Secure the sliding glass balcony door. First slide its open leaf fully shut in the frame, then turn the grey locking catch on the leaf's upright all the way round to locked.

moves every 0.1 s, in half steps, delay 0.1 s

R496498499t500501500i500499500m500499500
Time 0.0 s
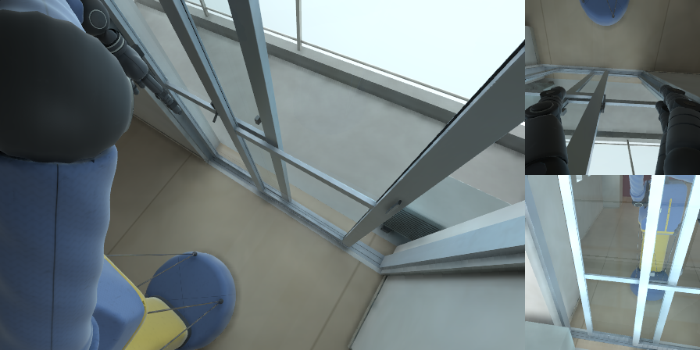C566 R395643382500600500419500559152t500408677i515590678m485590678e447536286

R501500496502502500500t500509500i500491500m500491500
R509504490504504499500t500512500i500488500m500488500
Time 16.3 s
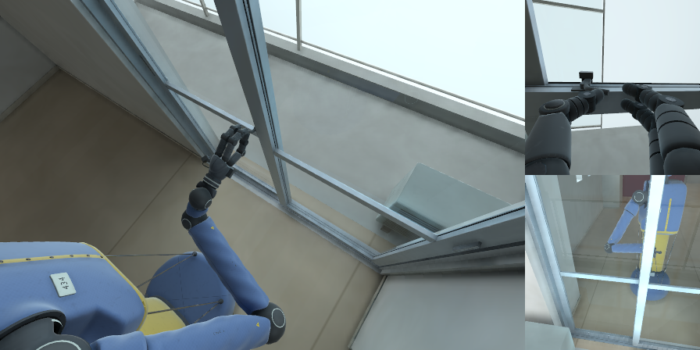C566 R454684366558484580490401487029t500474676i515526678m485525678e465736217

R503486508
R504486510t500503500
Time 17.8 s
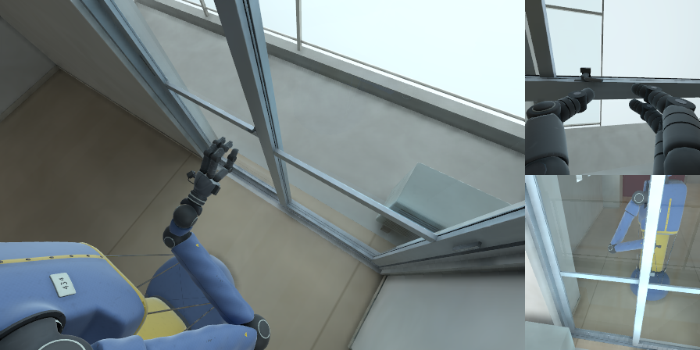C566 R442681350557484580490401487061t500457677i515541678m485541678e451747208

R482498477
R490498489
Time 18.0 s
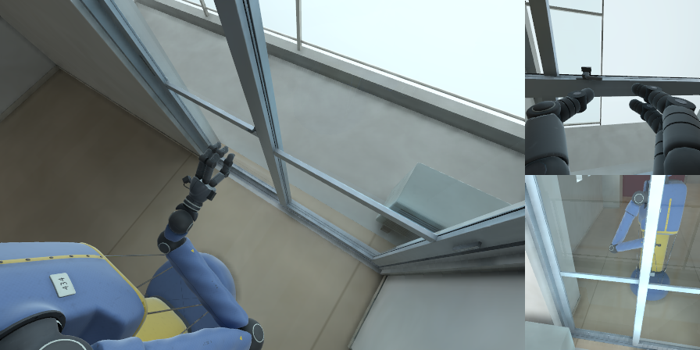C566 R439681346558484580490401487061t500457677i515541678m485541678e445750204

R495498497
hold
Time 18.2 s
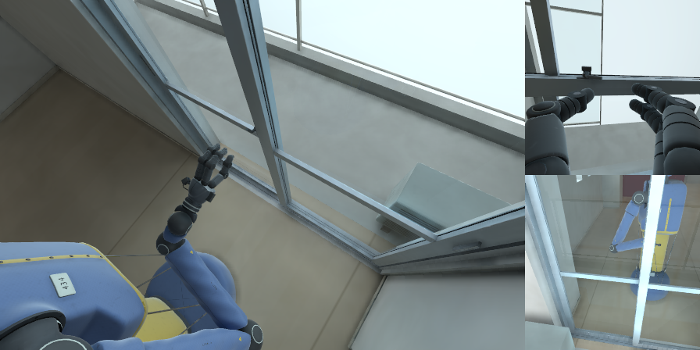C566 R439681345558483580490401487061t500457677i515541678m485541678e444751203

hold
hold
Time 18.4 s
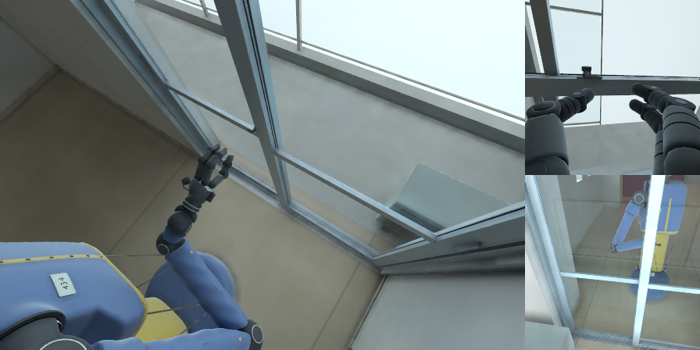C566 R439681345558483580490401487061t500457677i515541678m485541678e444751203

hold
hold
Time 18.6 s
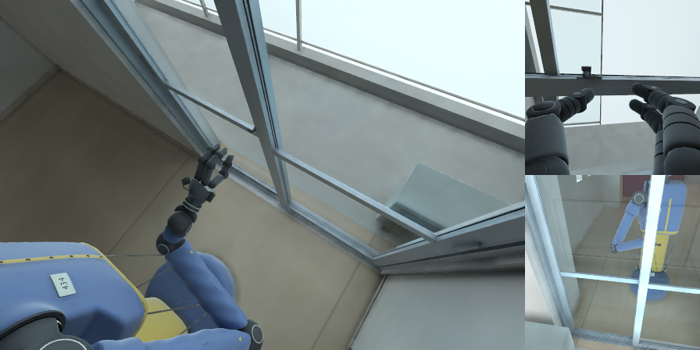C566 R439681345558483580490401487061t500457677i515541678m485541678e444751203

hold
hold
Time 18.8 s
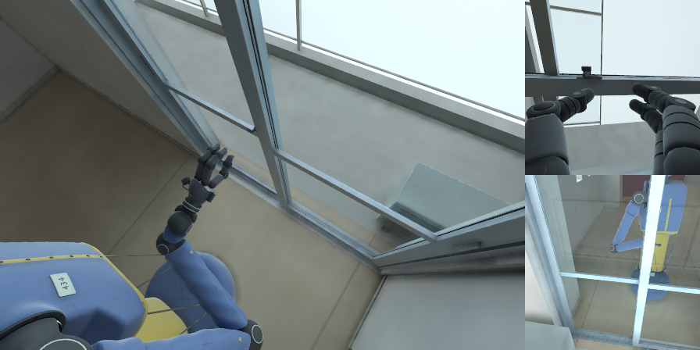C566 R439681345558483580490401487061t500457677i515541678m485541678e444751203

hold
hold
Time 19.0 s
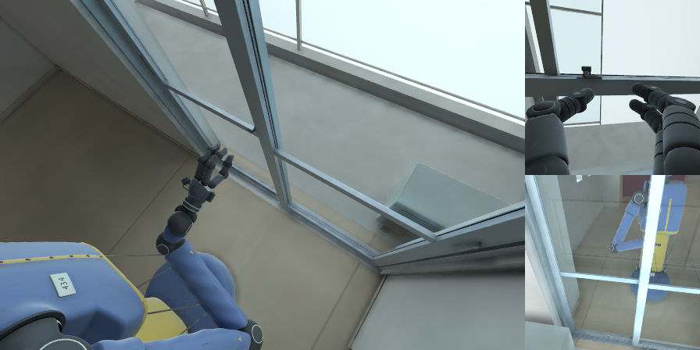C566 R439681345558483580490401487061t500457677i515541678m485541678e444751203

done
